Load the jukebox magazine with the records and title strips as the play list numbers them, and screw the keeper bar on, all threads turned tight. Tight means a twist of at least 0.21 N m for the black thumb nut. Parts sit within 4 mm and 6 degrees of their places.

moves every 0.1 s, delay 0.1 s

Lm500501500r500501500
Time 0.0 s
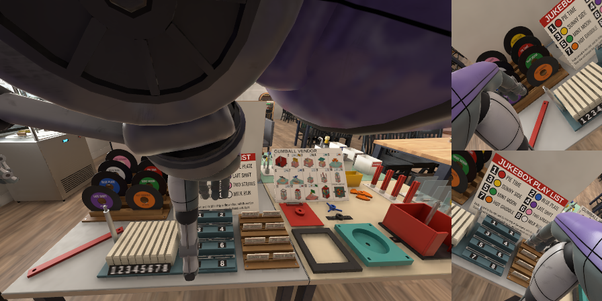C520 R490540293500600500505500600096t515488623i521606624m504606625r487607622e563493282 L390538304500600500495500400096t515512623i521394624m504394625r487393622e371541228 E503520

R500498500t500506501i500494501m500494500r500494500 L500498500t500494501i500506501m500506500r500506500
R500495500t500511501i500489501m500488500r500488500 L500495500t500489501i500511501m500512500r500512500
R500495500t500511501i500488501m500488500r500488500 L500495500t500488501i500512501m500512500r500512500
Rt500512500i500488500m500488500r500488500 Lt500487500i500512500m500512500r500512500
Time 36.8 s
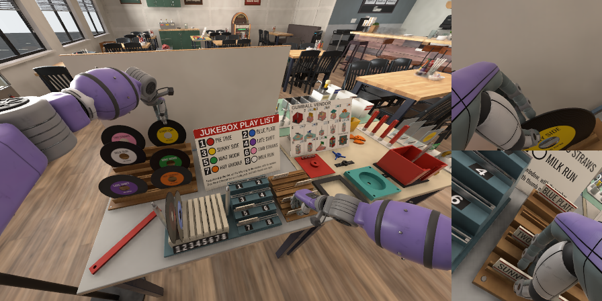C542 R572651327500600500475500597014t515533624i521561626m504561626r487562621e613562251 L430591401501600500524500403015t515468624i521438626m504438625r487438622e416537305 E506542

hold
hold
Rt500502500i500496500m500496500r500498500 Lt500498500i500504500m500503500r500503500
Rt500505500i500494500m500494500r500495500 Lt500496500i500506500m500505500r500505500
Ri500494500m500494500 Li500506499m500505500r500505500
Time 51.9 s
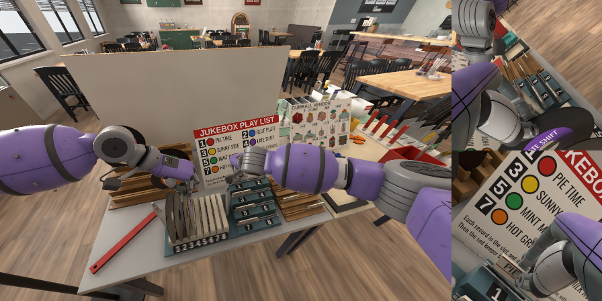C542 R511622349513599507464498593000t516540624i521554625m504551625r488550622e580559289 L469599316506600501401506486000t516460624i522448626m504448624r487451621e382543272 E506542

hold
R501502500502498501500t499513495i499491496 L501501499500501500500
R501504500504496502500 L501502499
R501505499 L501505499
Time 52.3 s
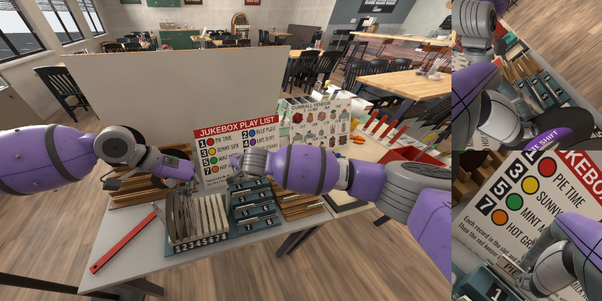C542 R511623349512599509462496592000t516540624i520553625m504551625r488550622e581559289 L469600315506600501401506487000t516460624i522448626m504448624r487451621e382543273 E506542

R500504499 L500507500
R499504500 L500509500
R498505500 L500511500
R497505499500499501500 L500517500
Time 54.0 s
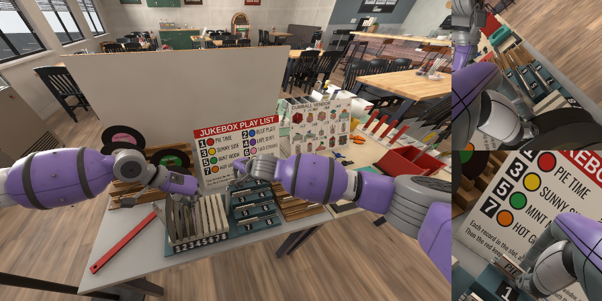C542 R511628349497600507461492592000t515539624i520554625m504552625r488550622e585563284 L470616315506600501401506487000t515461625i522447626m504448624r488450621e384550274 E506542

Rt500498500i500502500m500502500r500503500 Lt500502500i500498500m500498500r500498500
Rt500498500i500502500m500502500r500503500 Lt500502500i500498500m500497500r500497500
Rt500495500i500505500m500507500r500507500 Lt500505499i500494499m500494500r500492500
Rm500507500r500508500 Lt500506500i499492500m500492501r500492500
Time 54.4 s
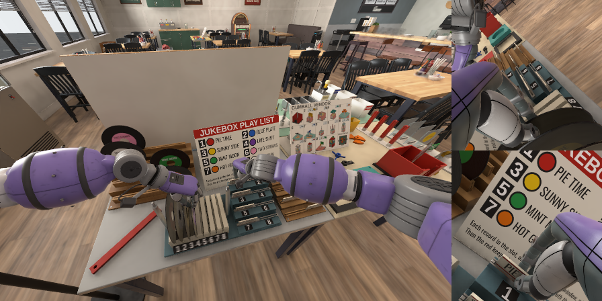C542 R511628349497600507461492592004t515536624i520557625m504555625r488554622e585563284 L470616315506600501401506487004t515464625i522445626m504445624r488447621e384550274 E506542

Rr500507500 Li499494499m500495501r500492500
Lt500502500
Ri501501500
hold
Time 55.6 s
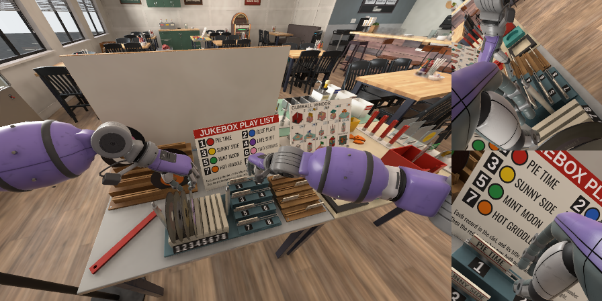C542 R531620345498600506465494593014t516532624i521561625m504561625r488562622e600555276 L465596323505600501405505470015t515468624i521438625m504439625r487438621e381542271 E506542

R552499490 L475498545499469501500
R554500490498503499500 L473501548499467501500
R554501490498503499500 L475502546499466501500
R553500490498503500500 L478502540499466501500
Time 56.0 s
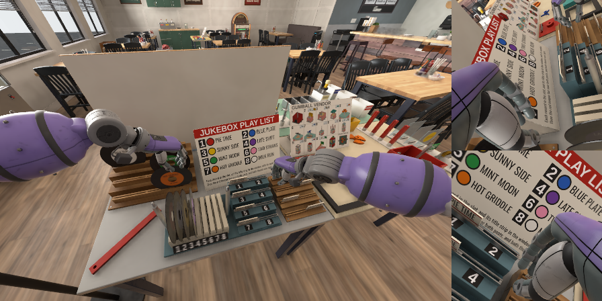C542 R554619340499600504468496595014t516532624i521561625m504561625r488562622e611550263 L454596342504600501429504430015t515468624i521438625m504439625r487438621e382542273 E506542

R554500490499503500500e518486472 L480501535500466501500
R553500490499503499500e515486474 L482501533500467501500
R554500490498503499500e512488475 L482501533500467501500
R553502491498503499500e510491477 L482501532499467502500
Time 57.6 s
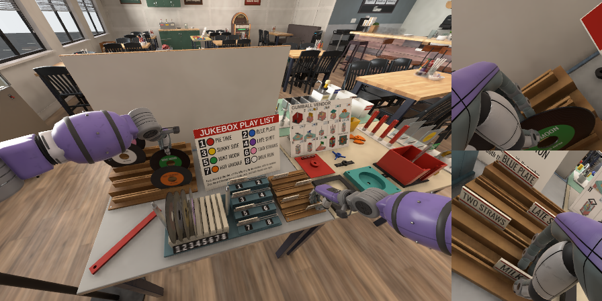C542 R594651333500600500475500597014t516532624i521561625m504561625r488562622e614556254 L438608371500600500524500403015t515468624i521438625m504439625r487438621e396549289 E506542

hold
Rt499503500i500499500m500498500r500497500 Lt500497500i500502500m500502500r500502500
Rt499505500i500497500m500496500r500495500 Lt500495500i500504500m500504500r500504500
Rt500505500m500496500r500495500 Lt500495500m500504500r500504500
Rt500505500i500496500m500495500r500495500 Lt500495500i500504500m500504500r500504500
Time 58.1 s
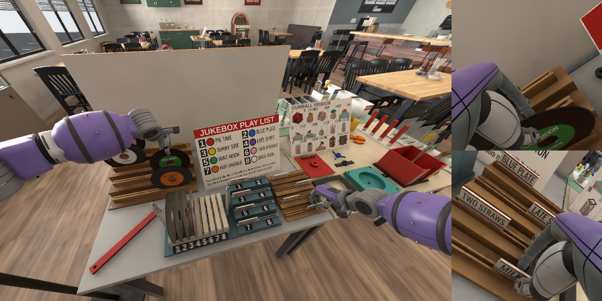C542 R594651333500600500475500597006t515537624i521559625m504558625r488557622e614556254 L438608371500600500524500403008t515464624i521441625m504442625r487441621e396549289 E506542

Rt500504500i500496500m500495500r500495500 Lt500495500i500504500m500504500r500504500
Rt500504500i500496500m500495500r500495500 Lt500495500i500504500m500504500r500504500
Rt500500499i500496500m500499500r500499500 Lt500495500i500505500m500505500r500505500
Rt500500499i500496500 Lt500499500i500505500m501500500
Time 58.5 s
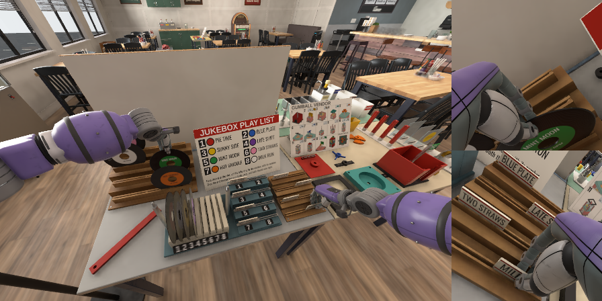C542 R594651333500600500475500597001t515538625i521555625m504554626r488553622e614556254 L438608371500600500524500403000t515460625i521445625m504446625r487445621e396549289 E506542

Rt500503499i500498500m500499499r500499499 Lt501494498i500501499m501501499r501505500
Rt501510498i499499499m500497499 Lt501488496i500503498m500502499r501501500
Rt501515496i499496498m500496499r500498499 Lt502482493i500505497m500504498r501502499
Rt502517494i499494497m500495498 Li500506497r500503498
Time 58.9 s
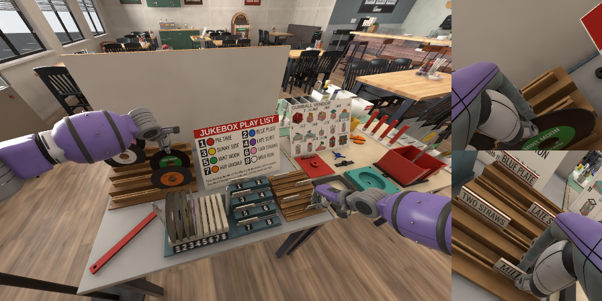C542 R594651333500600500475500597000t515540625i521554625m504553626r487553622e614556254 L438608371500600500524500403000t515459625i521446625m504446625r488447622e396549289 E506542

R500499500i500493497 L500499501i499507497
R501492500r501497499 L500489501t501485494
R500483501 L500477500
R500472500t501514495 L500464500
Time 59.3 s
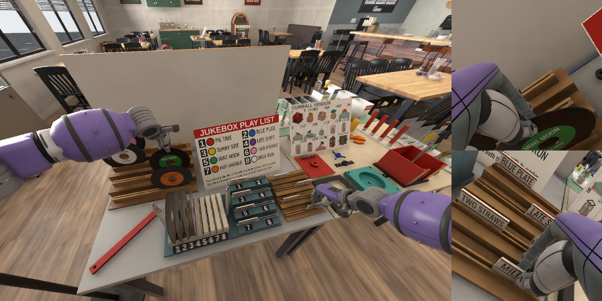C542 R594648333500600500475500597000t515541624i521554625m503553625r488552621e615554253 L438603371500600500524500403000t515459624i520446625m504446625r487447622e395547289 E506542

R496467498i499492497 L500456500
R481471496500499499500 L500446500e498478502
R464481492500498497500 L500440500e499475503
R454491489501497497500 L501437499e501475503
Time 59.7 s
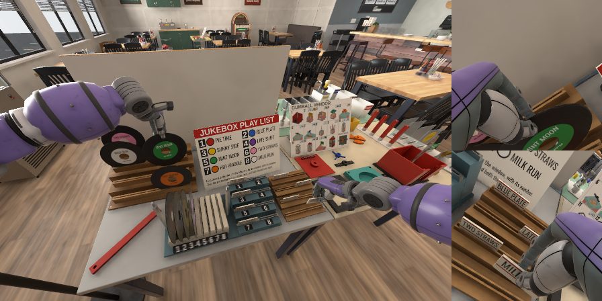C542 R588637332501600501474500597000t515541624i521554625m503553625r488552621e618550249 L437584371500600500524500403000t515458624i520445625m504447625r487448621e394541289 E506542

R450497488502497497500 L502439497500502500500
R448499488502496496500 L508451489500509499500
R448501488501496496500e491514514 L514471479500518499500
R447500489502496497500e489514517 L519485471501526500500
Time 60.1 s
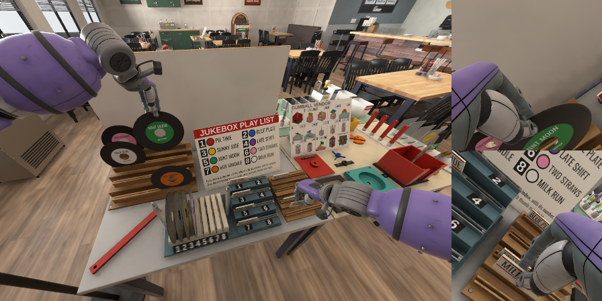C542 R565635326507600503469499595000t515541624i521554625m503553625r488552621e615555251 L441561367501600501511501401000t515458624i520445625m504447625r487449621e393532288 E506542

R448501488502496497500 L522495467501531500500
R450504488501497497500 L525500465500532499500
R455508490501497497500 L526501463500533499500
R472515494501498498500 L525501464501533499500
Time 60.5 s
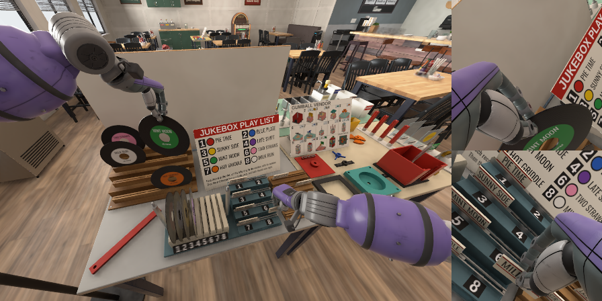C542 R544637322512599506464498593000t515541624i521554625m503553625r488552621e608564259 L451559352501600502466502406000t515458624i520445625m504447625r487449621e387533281 E506542

R488520497t500513495m501495497 L525502463500533499500e491499487
R498515499 L525501463500533499500
L526500463500533498500
L525502463500533498500
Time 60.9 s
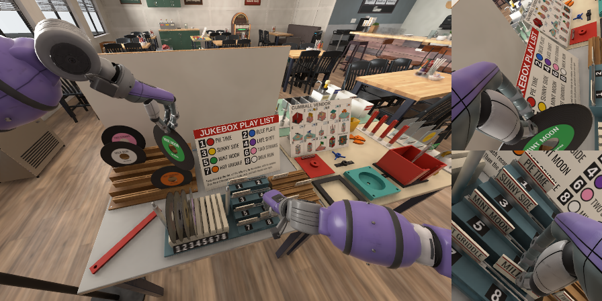C542 R541643321512599507464498593000t515540624i521554625m504553625r488551621e605568260 L462560336503600502426504433000t515458624i520445625m504447625r487449621e384533277 E506542

Rr499500500 L524502465500532499500
L523503467501533499500t500486495i500509497
L521508471500530499500
L517523476500522499500
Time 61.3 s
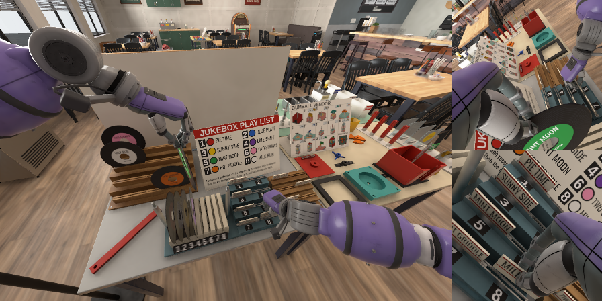C542 R541643321512599507464498593000t515540624i521554625m504553625r487552621e605568260 L471561322505600502404505474000t515458624i521445625m504447625r487449621e386535279 E506542

L513538482500513499500
L506546491499505500500e498513496
L502550496499502500500e498513495
L500550499e498515495
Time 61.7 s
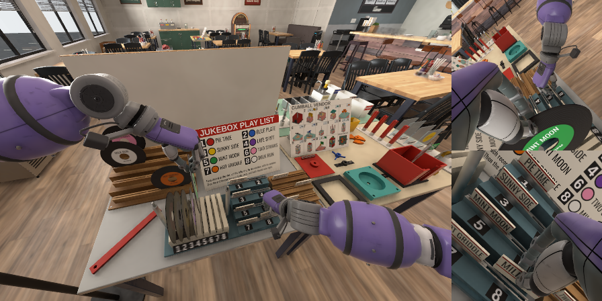C542 R541643321512599507464498593000t515540624i521554625m504553625r487552621e606568260 L475577317505600501401505486000t515458624i521445625m504447625r487449621e386540279 E506542

L500549500e499516496
L500542500
L500532500
L500518500
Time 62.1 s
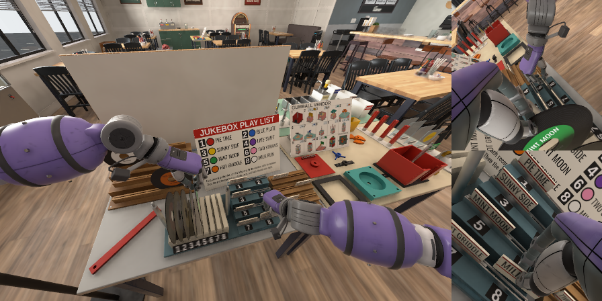C542 R541642321512599507464498593000t515540624i521554625m504553625r487552621e606568260 L475597317505600501401505486000t515458624i521445625m504447625r487449621e386547277 E506542

L500506500
Rt499513496r501499500
hold
R500501499
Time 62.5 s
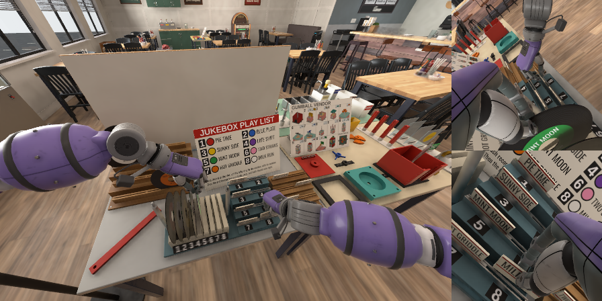C542 R541642321512599507464498593000t515540625i521554625m504553625r488552622e606568260 L475599317505600501401505486000t515458624i521445625m504447625r487449621e386547277 E506542

R501503499 L500500499500501501500
R501504498501500501500 L499501499500503501500
R501504499501500502500 L500504500
R500504500 L500507500
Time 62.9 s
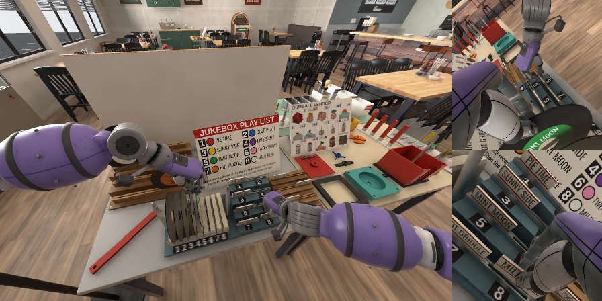C542 R541644320511599507464497593000t515540625i521554625m504553625r488552622e606569259 L475600317505600501401505489000t515458624i521445625m504447625r487449621e386548277 E506542

R499504500 L500510500
R498504499 L500512500
R498505499 L500517500
R497505499500500501500 L500522500500500501500
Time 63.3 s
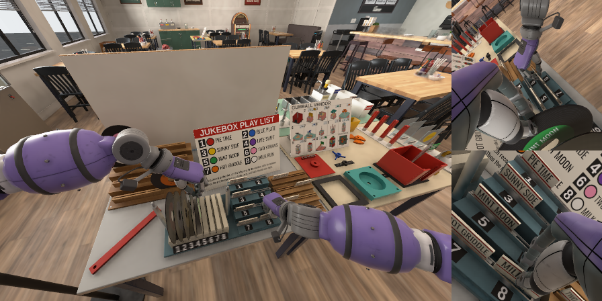C542 R541645320511599507464497593000t515540625i521554625m504553625r488552622e606569259 L475604317505600501401505489000t515458624i521445625m504447625r487449621e386549277 E506542

R499504500499500504500 L500524500
R502502501498500508500 L500522500
R504502501498500509500e506492496 L500516500
R504502501498500508500 L500511500
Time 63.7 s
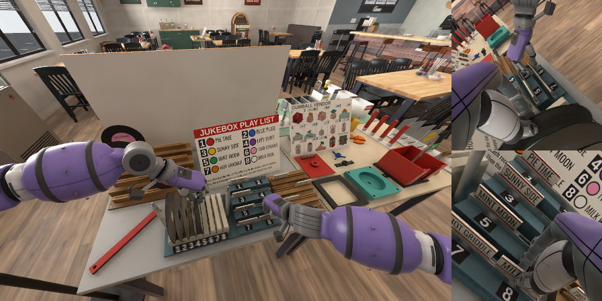C542 R540647320501600505464496593000t515540625i521554625m504553625r488552622e607569257 L475614317504600501401504489000t515458624i521445625m504447625r487449621e388553277 E506542

R503501501 L500506500
hold
hold
R500500500
Rt499510496i499493497m500496498 L500500500t499490496i499507497m500503499r501501500
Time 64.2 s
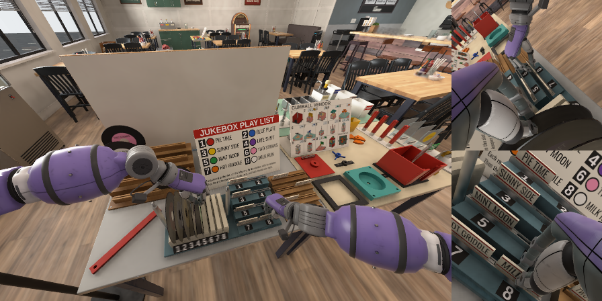C542 R541648320497600504464495593000t515540625i521554625m504553625r488552622e607568257 L475616317504600501401504489000t515458624i521445625m504447625r487449621e388554277 E506542

Rt500503499i500498499m500499499 Lt500497499i500502499m500501500r500501500
Rt500499500i500501500m500501500r500501500 Lt500501500i500499500m500499500r500499500
Rt500499500i500502500m500501500r500502500 Lt500501500i500498500m500498500
Rt500498500i500502500m500502500r500503500 Lt500501500i500498500m500498500r500497500
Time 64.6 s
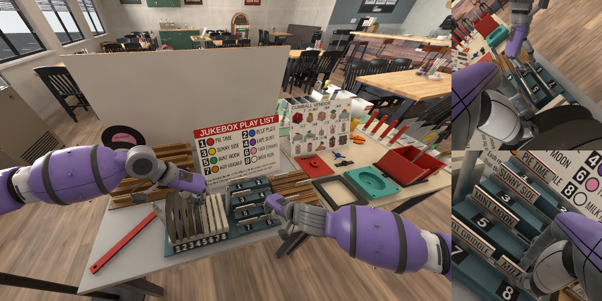C542 R541648320498600504464495593001t515539625i521556625m504553625r488552621e607568257 L475616317504600501401504489000t515460625i521444625m504446625r487448621e388554277 E506542

Rt500498500i500502500m500503500r500503500 Lt500502500i500498500m500497500r500497500
Rt500494499i500505500m500507500r500507500 Lt500506500i500495500m500494500r500493500
Rm500509501r500507500 Lt500507500i500495500r500492500
Rt500496500m500510502 Li500497500m500496500
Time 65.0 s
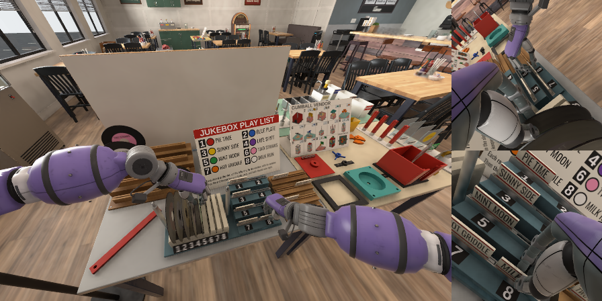C542 R541648320498600504464495593009t515534624i521559625m504557623r488559621e607568257 L475616317504600501401504489011t515465625i521439625m504440625r487441621e388554277 E506542

Ri500504501m500509502r500503500 Lt500503500
R500499501m500509502r499502500 L500498500
R500491501m500509503 L499489500t500502500
R500480503i500503501 L499477501
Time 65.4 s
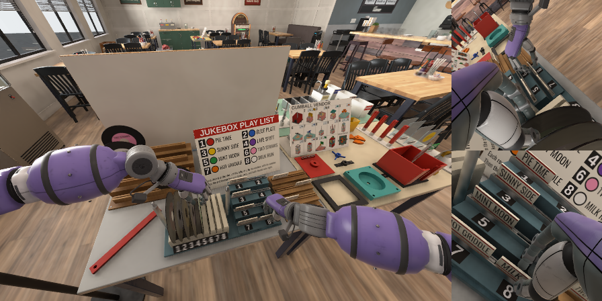C542 R541646320498600504464495593016t515532625i521562625m504564625r487562621e608567257 L475614317504600501401504489014t515468624i521438625m504438625r487438621e387553277 E506542

R504468504i501500500m500502502 L498461502
R511465507500501500500i500499500m500496500 L494453505500499500500e493478499
R524475517499503500500m500494499 L480459516499492500500e490478493
R535490525498505499500i500499500 L466472528499484500500
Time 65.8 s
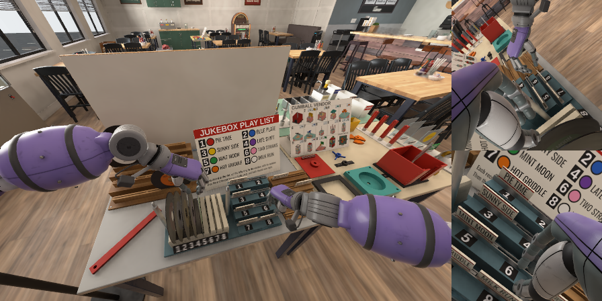C542 R544634323498600505465495594016t515532625i521562626m504565626r487562621e611561256 L473599318504600501401504487015t515469624i521438625m504438625r487438621e386548277 E506542

R540498529497505499500 L456484535499480500500
R541501529498505499500 L453490537499480500500
R539508527498505499500 L452492538500480500500
R533517523499504499500e495499511 L453492537500480501500
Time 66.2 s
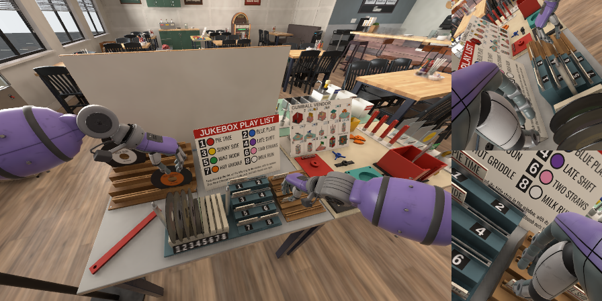C542 R562634335499600501472499596015t515532625i521562626m504561626r487562621e613556257 L454592333504600500409504459015t515469624i521438625m504438625r487438621e381542271 E506542

R520525514499503499500 L451492538500479501500
R506527505 L452492538500479501500
R500524500 L452492538500477501500
R500517500 L452492538500475501500
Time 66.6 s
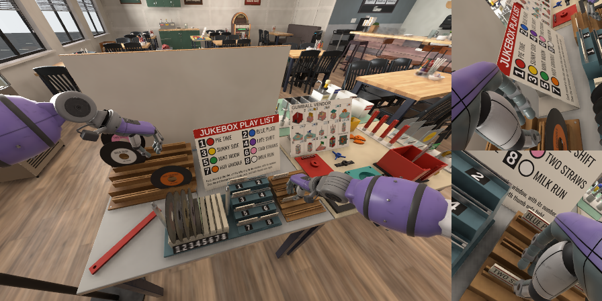C542 R569644339500600499476501597015t515532625i521562626m504561625r487562621e610557261 L433588350503600501426503433015t515469624i521438625m504438625r487438621e380541268 E506542

R500508500501500500500 L454492537500473501500e504495509
L453492538500470501500
R500501500 L453492538500470501500
L452493539499469501500
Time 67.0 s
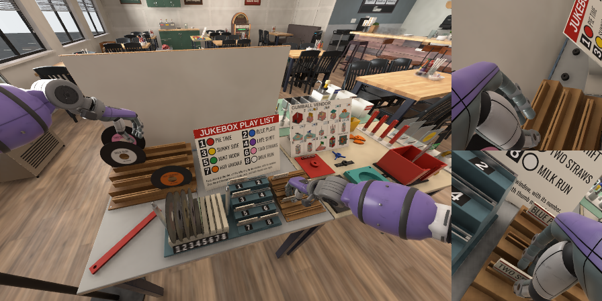C542 R569647339500600500476500597015t515532625i521562626m504561625r487562621e609560261 L413585366502600501459502409015t515469624i521438625m504438625r487438621e381539272 E506542

R500500500 L452492539500469502500
L454492538500469502500
L458493535500470502500
L464497531500472502500
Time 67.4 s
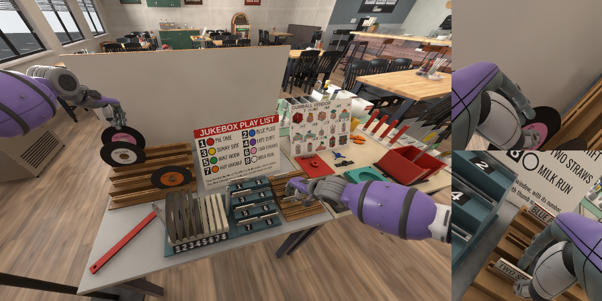C542 R569647339500600500476500597015t515532625i521562626m504561625r487562621e609560261 L390581383502600500509499400015t515469624i521438625m504438625r487438621e391539285 E506542

L475510522500482502500
L486522512
L494525505501499501500
L499520502
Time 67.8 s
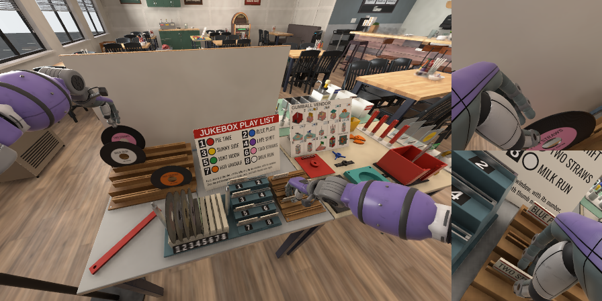C542 R569647339500600500476500597015t515532625i521562626m504561625r487562621e609560261 L383588389501600499524499403015t515469624i521438625m504438625r487438621e398541292 E506542

L500511501
L501504501
hold
hold
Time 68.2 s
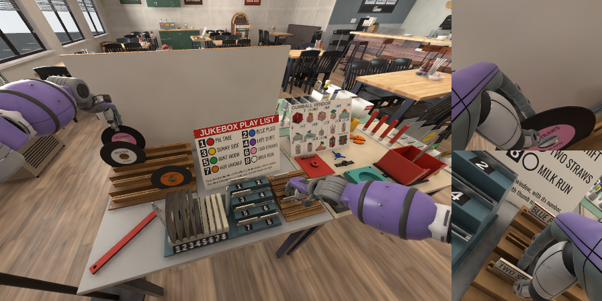C542 R569647339500600500476500597015t515532625i521562626m504561625r487562621e609560261 L383591390500600500524500403015t515469624i521438625m504438625r487438621e398542292 E506542

Rt500504500i500496500m500497500r500498500 Lt500497500i500503500m500502500r500502500
Rt500506500i500494500m500495500r500496500 Lt500494500i500505500m500504500r500505500
Rt500506500i500494500m500495500r500496500 Li500505500m500504500
Rt500506500i500494500m500494500r500495500 Lt500495500i500505500m500504500r500505500
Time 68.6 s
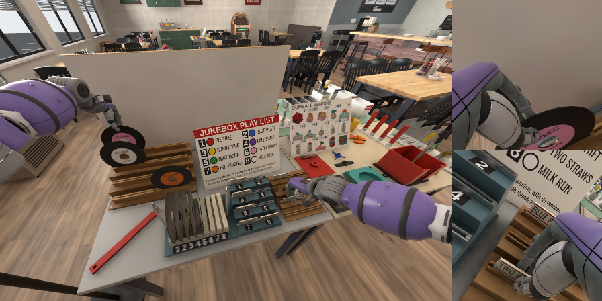C542 R569647339500600500476500597005t515537625i521556626m504557626r487559621e609560261 L383591390500600500524500403007t515464625i521443625m504442625r487442621e398542292 E506542

Rt500506500i500494500m500494500r500495500 Lt500495500i500505500m500504500r500505500
Rt500503499i500497499m500499499r500495500 Lt500495500i500506500m500505500r500505500
Rt501507497i499495498m500499499r501493500 Lt500495500m500505500r500504500
Rt501513495i499493497m500498498 Lt500496499i500503499m500500499r500505500
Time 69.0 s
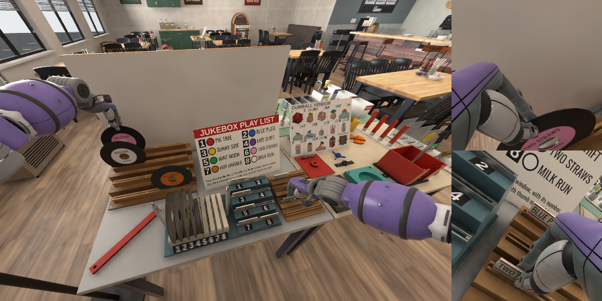C542 R569647339500600500476500597000t515538625i521552626m504554625r487553622e609560261 L383591390500600500524500403000t515461625i521447626m504447625r487447622e398542292 E506542

Rt502518493i499494496m500497498r501498499 Lt501490496i500505498m500500499r501502499
Ri499495497r500498499 Lt501484494i499507497m500501499r501503499
R500499500t502517494 L500499500t502483493i499508496m500503499e499496500
R500492500t502515495i500492497 L500490500
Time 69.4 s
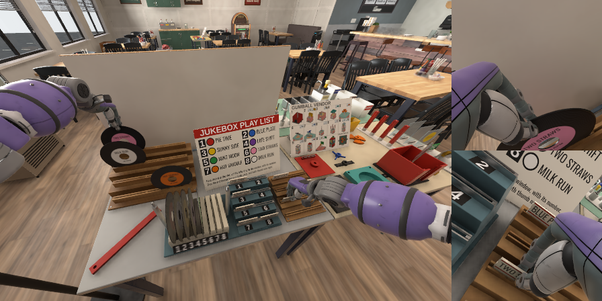C542 R569647339500600500475500597000t515540624i520553625m504553624r487553622e609560261 L383591390500600500524500403000t515460625i521447626m504446625r487447622e398541292 E506542

R500482500 L500478500t501485494
R500470500 L500466500r501504498
R498464499 L500458499
R484465497501498498500 L500447500
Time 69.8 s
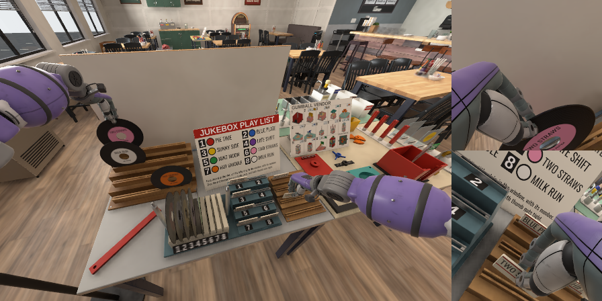C542 R568636339500600500476500597000t516540624i522554626m504553624r487551622e612555259 L383578390500600500524500403000t515459624i521446626m504447625r488449622e397536292 E506542

R469473493501496496500e500492505 L500441500
R457486489502495495500e493501512 L505441496
R449496487503494494500e487510517 L512445492500502500500
R448503487503494494500e481516520 L524465483500511500500
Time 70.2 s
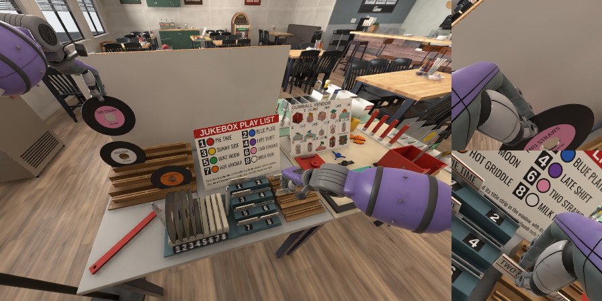C542 R552628335507600504469498595000t516540624i522554626m504553624r487551622e609555263 L385553388501600500523500403000t515459624i521446626m504447625r488449621e399525293 E506542

R452508488502494494500 L536487473500521500500t501486495i500510496r500501499
R469515493501496496500 L544500466500525500500e471509470
R487520497 L549504464500526499500e475508470
R498514499t500513495i498490496r501497499 L552505463500525498500
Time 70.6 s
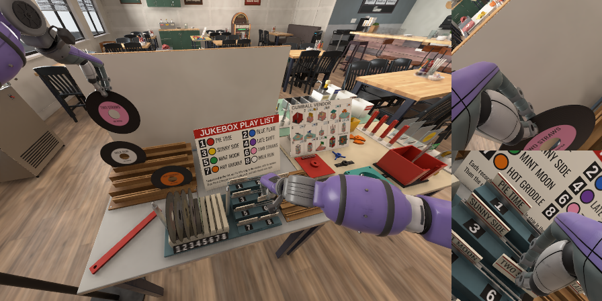C542 R538634332513599506463499593000t516541624i522554626m504553624r487551622e603562269 L403550375500600502490502400000t516459624i522447626m504447625r488448621e388528282 E506542

L553506463500525499500
L552505462500526499500
L551505462500526498500
L552505462500526498500
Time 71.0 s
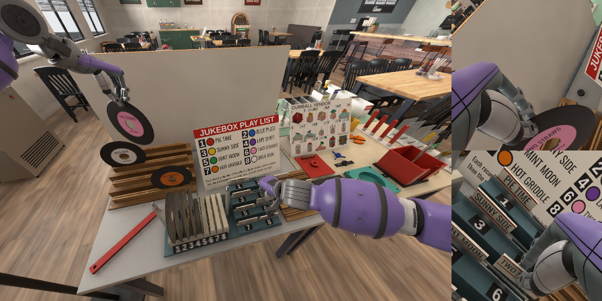C542 R538636332513599506463499593000t515540624i520554626m504553624r488550622e602563269 L425552359501600503455503411000t516459624i522447626m504447625r488448621e383531274 E506542

L553505463500526498500
L552505463499526499500
L551505463500526499500e502500503
L552505463500526498500e503498505
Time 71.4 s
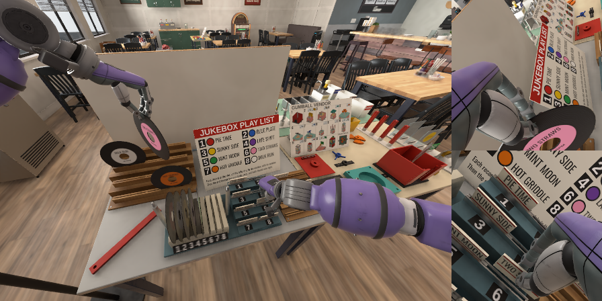C542 R538636332513599506463499593000t515540624i520554626m504553624r488550622e602563269 L447554343502600503425503434000t516459624i522447626m504447625r488448621e382532274 E506542

L552505464500525498500e506500510
L553505463500525499500
L552505463500526499500
L547511466500525499500
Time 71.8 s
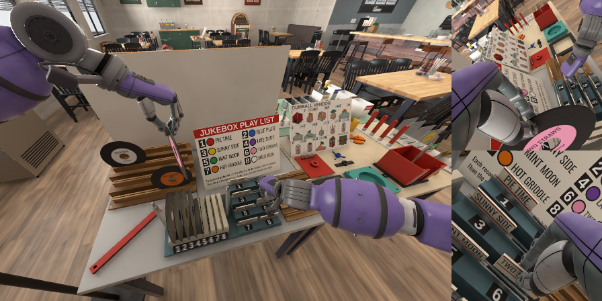C542 R538636332513599506463499593000t515540624i520554626m504553624r488550622e602563269 L469556327504600502406504466000t516459624i522447626m504447625r488448621e386532280 E506542

L539520472500521498500
L525534482499513499500
L512547491
L504552497
